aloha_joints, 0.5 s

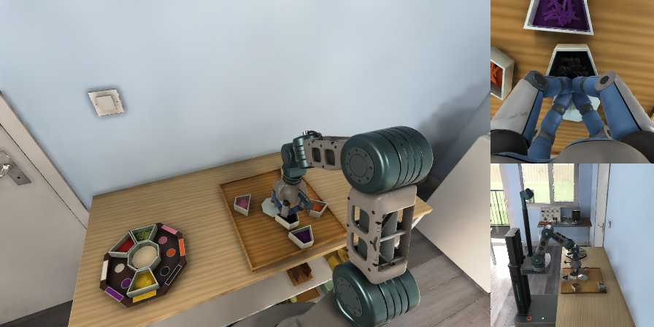R joints 76 -74 15 117 1 48 -52, 441 -174 71, 0 -1 -100, 65 76 0, 2, tips 0 -10 156, 10 0 157, 0 11 156, -11 0 157. Torso joints 542. Base. Camera 20 134 723, 71 -26 -65, -34 -94 0
[1.328, -1.298, 0.265, 2.038, 0.011, 0.835, -0.904, 0.01, 0.000, -0.010, 0.156, 0.010, 0.000, 0.157, 0.000, 0.011, 0.156, -0.011, 0.000, 0.157, 0.542, 0.000, 0.000, 0.000]

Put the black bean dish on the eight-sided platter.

[1.164, -1.382, 0.099, 2.095, 0.007, 0.946, -0.082, 0.00, 0.000, 0.019, 0.135, -0.031, 0.000, 0.120, 0.000, -0.029, 0.121, 0.031, 0.000, 0.120, 0.542, 0.000, 0.000, 0.000]
